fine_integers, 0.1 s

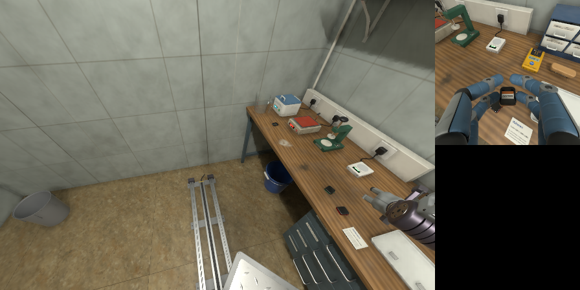R 736 -179 447, 71 -26 -65, -34 -94 0, 10, tips 18 -14 143, 18 12 143, -18 22 146, -18 -22 146. Base. Camera 239 230 965, 61 35 -71, 50 -87 0
73567,-17870,44704,26917,-4645,12369,954,1842,-1389,14341,1842,1165,14297,-1842,2200,14616,-1842,-2168,14648,0,0,0

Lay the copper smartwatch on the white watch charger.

73570,-17879,44702,26936,-4633,12385,912,1842,-1370,14334,1842,1084,14235,-1842,1030,14233,-1842,-887,14246,1252,994,306
